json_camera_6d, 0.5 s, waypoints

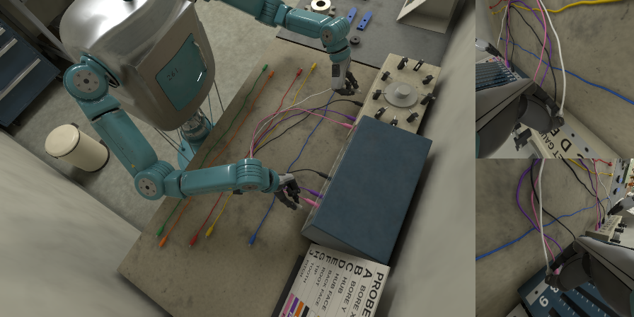R 176 138 737, 51 80 31, 54 -58 60, 1, tips 14 35 124, 16 57 125, 6 45 63. L 418 -249 862, 83 29 48, 39 -91 -12, 1, tips 13 -35 124, 16 -57 125, 7 -45 62. Base. Camera 821, -13 -37 -92
{"right": {"position": [0.176, 0.138, 0.737], "rotation": [-0.663, 0.140, 0.735, 0.544, -0.584, 0.602], "gripper": 0.001, "thumb": [0.014, 0.035, 0.124], "index": [0.016, 0.057, 0.125], "middle": [0.006, 0.045, 0.063]}, "left": {"position": [0.418, -0.249, 0.862], "rotation": [-0.399, -0.285, 0.872, 0.389, -0.913, -0.120], "gripper": 0.001, "thumb": [0.013, -0.035, 0.124], "index": [0.016, -0.057, 0.125], "middle": [0.007, -0.045, 0.062]}, "base": [0.000, 0.000, 0.000]}

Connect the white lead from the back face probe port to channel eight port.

{"right": {"position": [0.189, 0.149, 0.752], "rotation": [-0.667, 0.153, 0.729, 0.532, -0.587, 0.610], "gripper": 0.000, "thumb": [0.016, 0.042, 0.122], "index": [0.017, 0.050, 0.123], "middle": [0.006, 0.045, 0.063]}, "left": {"position": [0.428, -0.240, 0.875], "rotation": [-0.389, -0.300, 0.871, 0.402, -0.906, -0.132], "gripper": 0.001, "thumb": [0.015, -0.041, 0.122], "index": [0.017, -0.051, 0.123], "middle": [0.007, -0.045, 0.063]}, "base": [-0.001, 0.000, 0.000]}
